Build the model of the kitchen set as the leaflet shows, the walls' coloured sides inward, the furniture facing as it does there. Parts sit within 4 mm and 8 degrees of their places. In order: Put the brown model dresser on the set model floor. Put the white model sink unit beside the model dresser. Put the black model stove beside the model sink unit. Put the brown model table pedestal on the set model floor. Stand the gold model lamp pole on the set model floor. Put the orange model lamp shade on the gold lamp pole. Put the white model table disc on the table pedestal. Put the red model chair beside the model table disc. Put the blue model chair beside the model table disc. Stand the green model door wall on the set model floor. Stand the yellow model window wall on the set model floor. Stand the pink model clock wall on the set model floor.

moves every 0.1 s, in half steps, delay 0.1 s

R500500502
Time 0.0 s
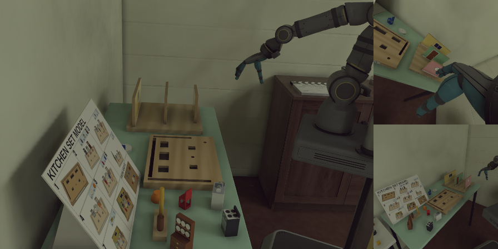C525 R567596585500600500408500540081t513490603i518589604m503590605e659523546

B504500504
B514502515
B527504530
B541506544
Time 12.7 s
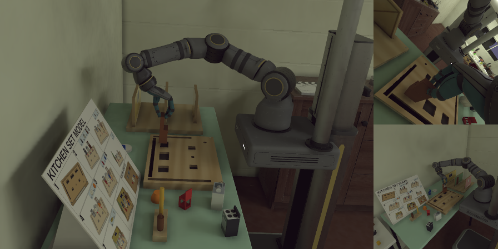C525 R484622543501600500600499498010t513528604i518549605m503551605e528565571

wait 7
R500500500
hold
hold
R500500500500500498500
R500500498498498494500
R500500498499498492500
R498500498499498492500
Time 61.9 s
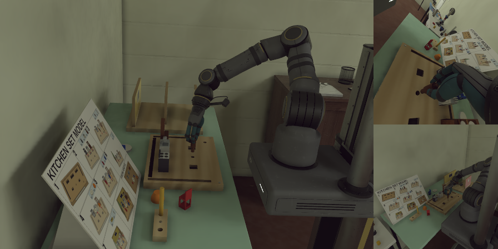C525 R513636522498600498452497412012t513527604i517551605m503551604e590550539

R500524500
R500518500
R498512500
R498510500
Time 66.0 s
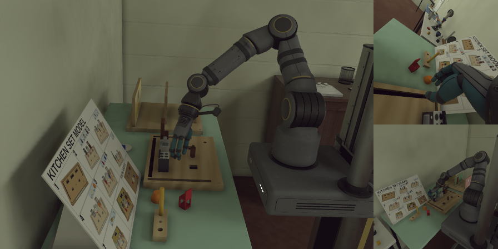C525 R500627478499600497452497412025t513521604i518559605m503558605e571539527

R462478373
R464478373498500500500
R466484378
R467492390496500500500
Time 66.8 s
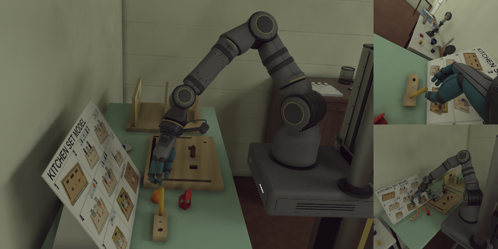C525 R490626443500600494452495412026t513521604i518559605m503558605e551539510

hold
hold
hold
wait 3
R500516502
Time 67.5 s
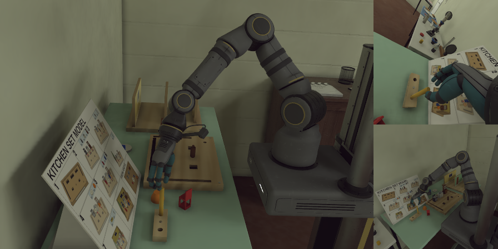C525 R490627442500600494452494412026t513521604i518559605m503558605e551539510

R498532502
R498548502
R498550500
R500552500
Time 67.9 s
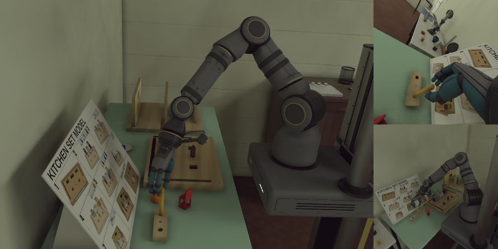C525 R489633443500600494452494412026t513521604i518559605m503558605e548541511

R500552500
R500548502
R500538500
R500524502
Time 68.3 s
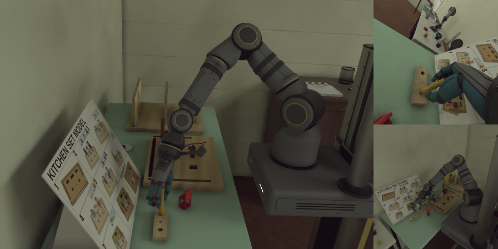C525 R489643443500600494452494412026t513521604i518559605m503558605e543547512

hold
hold
Rt500501500i500498500m500497500
Rt500504500i500496500m500495500
Ri500496500
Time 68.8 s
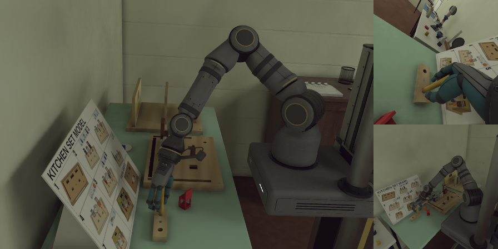C525 R490644443500600494452494412024t513521604i518558605m503557605e542548512

Ri500495500m500495500
Rt500503500i500495500m500495500
Rt500503500i500495500m500495500
Ri500495500m500495500
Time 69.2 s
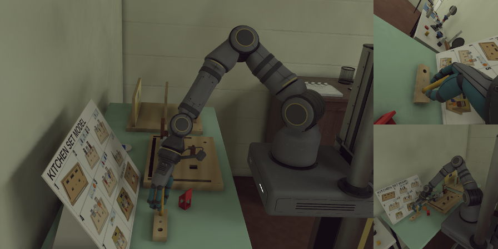C525 R490644443500600494452494412014t513525604i518552605m503551605e542548512

Rt500503500i500495500m500495500
Rt500503500i500495500m500495500
Rt500504500i500495500m500495500
Rt500502499i500498499m500500499
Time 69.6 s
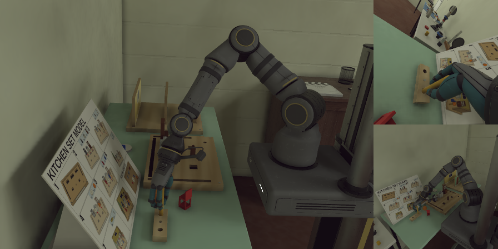C525 R490644443500600494452494412007t513527604i518548606m503545605e542548512

Rt500506498i500496498m500500499
Rt501507498i499495498
Rt501508498i499494498m500498499
hold
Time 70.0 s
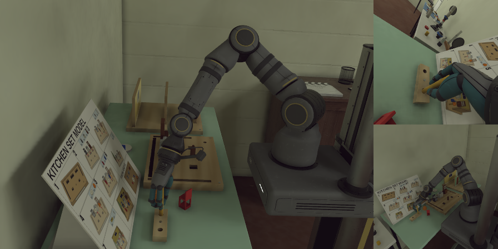C525 R490644443500600494452494412005t513528604i518548606m503544605e542548512

Ri500493497
hold
hold
R500480500
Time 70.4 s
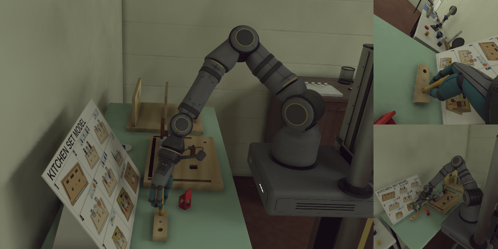C525 R490644443500600494452494412004t513529604i518547605m503543604e542548512

R500458502
R505434514
R510426531
R520436563
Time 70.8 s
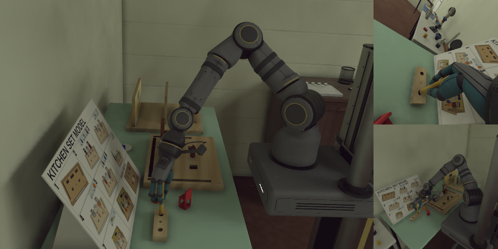C525 R490637444500600494452494412004t512529604i518547605m503543604e548543513

R528456592
R535476613
R536486619
R536490621
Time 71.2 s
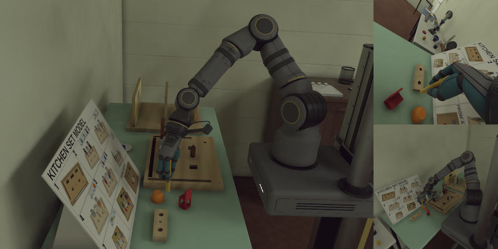C525 R495629460499600494452494412004t512529604i518547605m503543604e562540523

R536490621
R538490621
R538490621
R536490621t503507498m501500500
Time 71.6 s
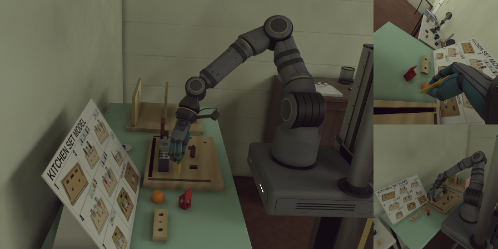C525 R501628478499600494452494412004t512529604i518547605m503543604e573542530

R536490621500500498500
R536490621
R536490619
R536488619
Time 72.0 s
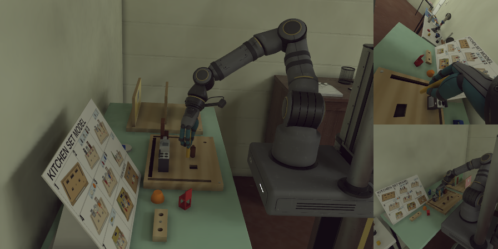C525 R509625502499600493452494412004t514528604i518547605m504544604e589545535

R536490619
R536490621498500498500
R536490621
R536490621
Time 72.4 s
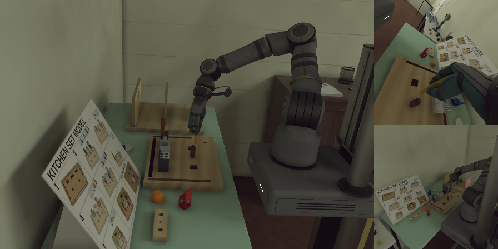C525 R516624523500600493452493412004t514528604i518547605m504544604e596548537

R534494617
R533510608
R528530594
R521550570
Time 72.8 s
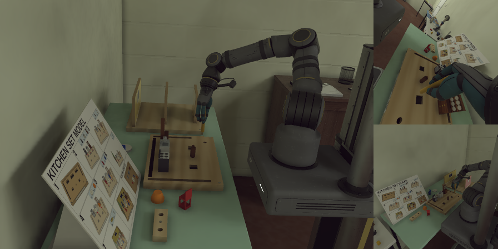C525 R522624544500600492452493412004t514528604i518547605m504544604e598553540

R513564547
R506564524
R501556510
R498534502
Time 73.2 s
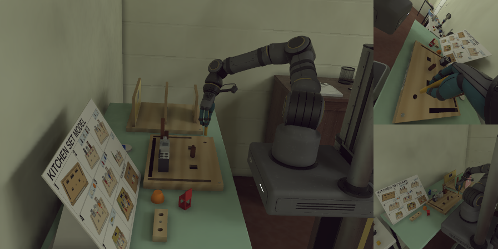C525 R525634552500600492452493412004t514528604i518547605m504544604e596560544

R498516500
hold
hold
hold
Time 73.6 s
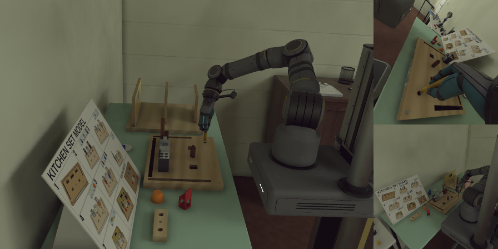C525 R525637552500600492452494412004t514528604i518547605m504544604e596561544

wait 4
R500500498502500502500
R500502498
R500504498504500502500
R500504500504498502500
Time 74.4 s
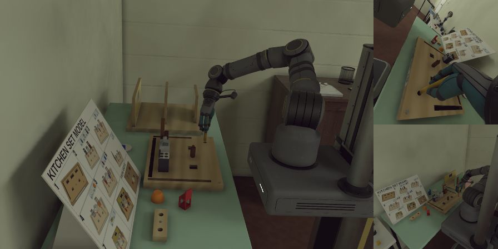C525 R525638552499600494452494412004t514528604i518547605m504544604e597561544

R500504500504500502500
R500506500504500502500
R498508500
R498510498
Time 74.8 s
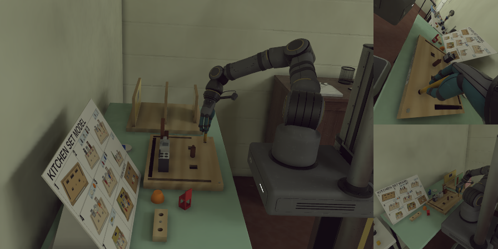C525 R525639552498600496453495412004t514528604i518547605m504544604e597560544

R498512498
R498510498
R498508500
hold
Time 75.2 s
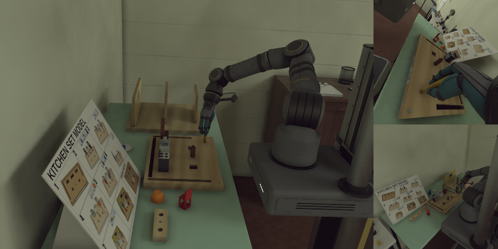C525 R525641552498600496453495412004t514528604i518547605m504544604e597561544

hold
hold
R500504500
R500510500
R500516500
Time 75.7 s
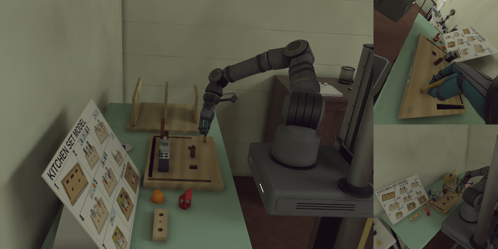C525 R525641552498600496453496412004t514528604i518547605m504544604e597562545

R498516500
hold
hold
hold
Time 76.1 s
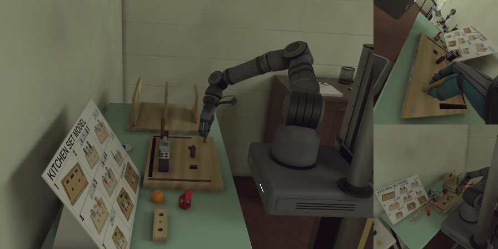C525 R525644552498600496453495412004t514528604i518547605m504544604e597563545

Rt501506498i499495498
Rt500502499i500498499
Rt500499500i500501500m500501500
Rt500498500i500501500m500502500
Rt500498500i500502500m500503500
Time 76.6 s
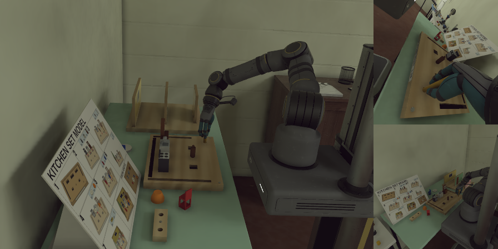C525 R525644552498600496453496412007t513527604i518549605m504544604e597563545

Rt500497500i500502500m500503500
Rt500495500i500506500m500508500
R500500498i500506500m500509501
Rt500498500m500508501
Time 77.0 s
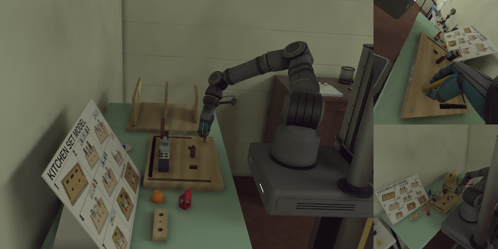C525 R525644552498600496453496412017t513523604i518554605m504551604e597563545

Rm500505501
Ri499501500
R498500500t499500500
hold
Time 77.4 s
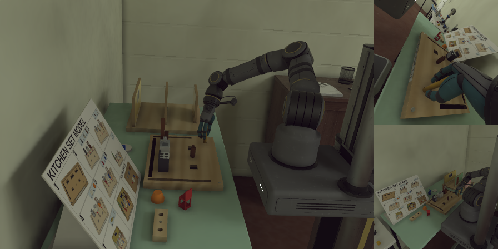C525 R525644552498600496453496412021t513522604i518556605m504556605e597563545

hold
R498474500
R498446500t500497500i500504500m500504500
R498412498t500491500i500509500m500509500
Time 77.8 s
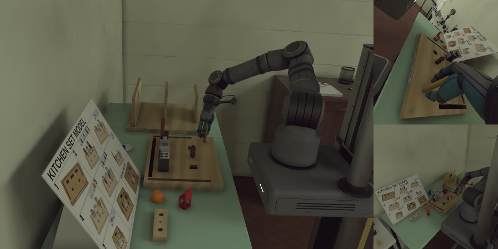C525 R525640552498600496453496412022t512522604i517557605m504557605e597561544

R498392496t500486500i500514500m500514500
R495380486t500486500i500513500m500513500
R488382473e508448466
R475398446e504452466
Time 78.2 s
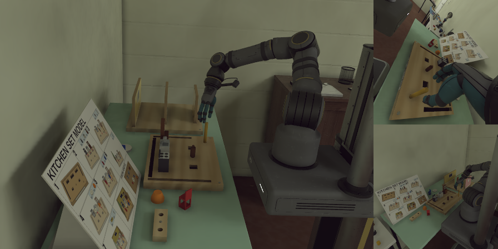C525 R524620550498600496452496412051t512508604i518571605m504571605e599551538

R465422424
R456458403500500498500
R451492391
R449520386502500498500
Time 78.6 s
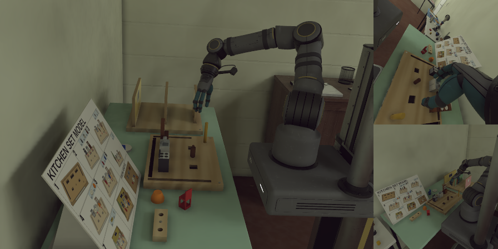C525 R517611535499600497453497412054t512506604i518572605m504573605e597544533

R449536388
R451544391
R451548393
R451550393500500500500
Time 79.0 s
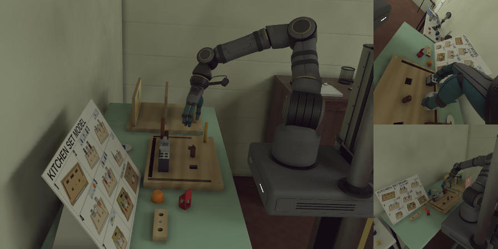C525 R509618515499600498453498412054t512506604i518572605m504573605e590542532

R451548391
R451548391502500500500
R453548391
R451548393
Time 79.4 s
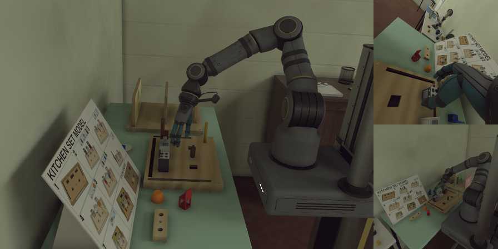C525 R500626496500600499453499412054t512506604i518572605m504573605e577542531

R451548393
R451546393502500500500
R453548395
R456550401
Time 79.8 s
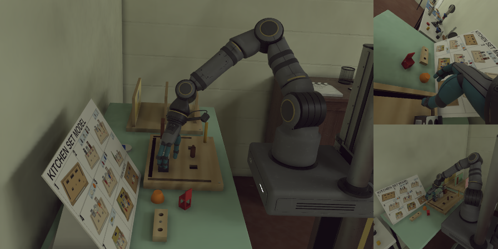C525 R491635477500600500453500412054t512506604i518572605m504573605e561544527

R461554415
R474554442
R486550471
R497532492
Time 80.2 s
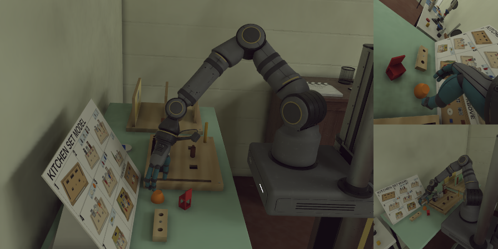C525 R486645465500600500453500412054t512506604i518572605m504573605e548549522

hold
hold
R500500502
hold
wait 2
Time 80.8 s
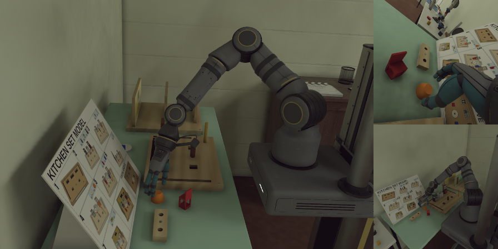C525 R486647465500600500453500412054t512506604i518572605m504573605e547551522

R500518500
R500534500
R500546500
R500542500
R498528500
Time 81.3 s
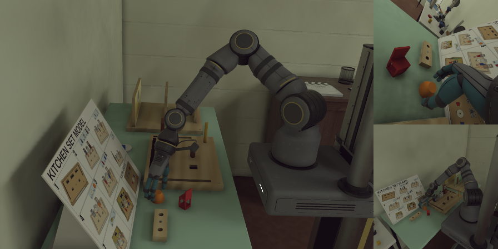C525 R486652465500600500453500412054t512506604i518572605m504573605e545555522

hold
R500502500
Rt500505500i500497500m499497500
Rt500510500i500491500m500492500
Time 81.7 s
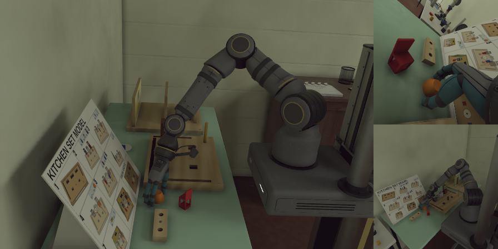C525 R486655465500600500453500412053t512506604i518572605m504572605e544556522

Rt500512500i500488500m500488500
Rt500504500i500498500m500499500
Rt501509499i500495499m500498499
Rt501515497i500491498m500497499
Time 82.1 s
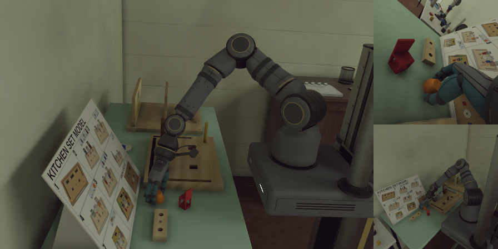C525 R486655465500600500453500412037t513516604i518564605m504566605e544556522

Rt501517497i500490498m500494499
Rt501514497i500490498
Rt501514497i499489498m500495499
Ri499488498
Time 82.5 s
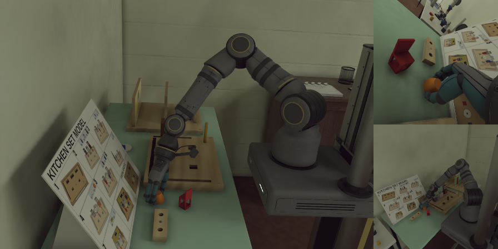C525 R486655465500600500453500412032t512519604i518563605m503563605e544556522

hold
hold
R500474504
R503446510
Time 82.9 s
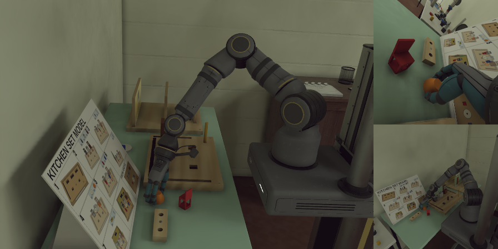C525 R486655465500600500453500412031t512519604i518563605m503563605e544556522

R510418527500506500500
R521406545500512500500
R531414570500524500500
R542430591500534500500
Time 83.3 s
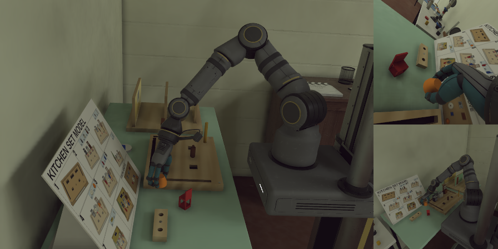C525 R489639472499600500447500415031t512519604i518563605m503563605e556545524

R547450607500540500500
R551460614500542500500
R551466616500540498500
R551466616500540498500
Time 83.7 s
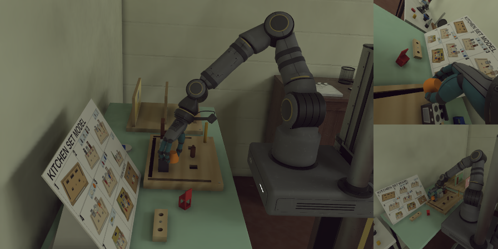C525 R498631491499600500428499431031t512519604i518563605m503563605e576537526

R551466616500540500500
R553466616500540500500
R553466616500540500500
R550466618500540500500
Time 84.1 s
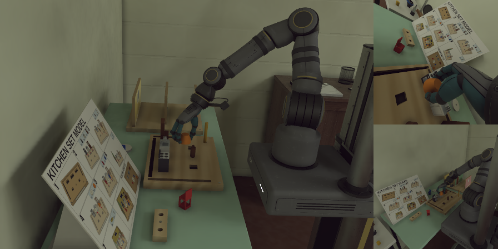C525 R506625509499600500415499448031t512519604i518563605m503563605e589534524

R551466616502540500500t502515496
R551466616502540500500
R551466616500540498500
R551466616500540500500
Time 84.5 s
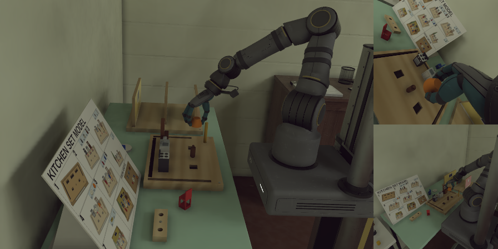C525 R517618532499600501404499473031t512519604i518563605m503563605e604532517

R549470611500538500500
R545478601502536500500
R531500572500526498500
R517520543
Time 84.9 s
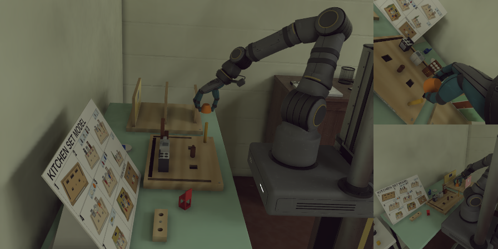C525 R525615550499600501400499495031t512519604i518563605m503563605e608532514

R505524516
hold
R498504500
hold
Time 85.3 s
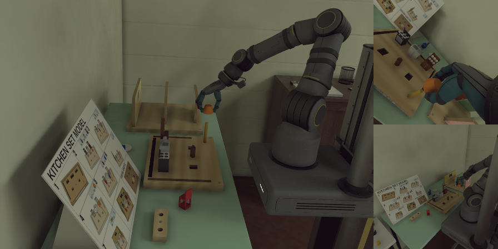C525 R526618552499600501400499497031t512519604i518563605m503563605e608533516

hold
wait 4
R498516500500502502500
R498534500498502502500
R498546500
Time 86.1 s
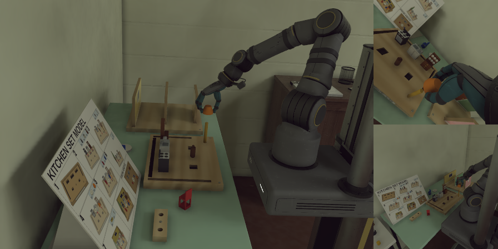C525 R526620552498600501400499497031t512519604i518563605m503563605e608534517

R498546500
R498538500
R498530500
R498520500500500500500
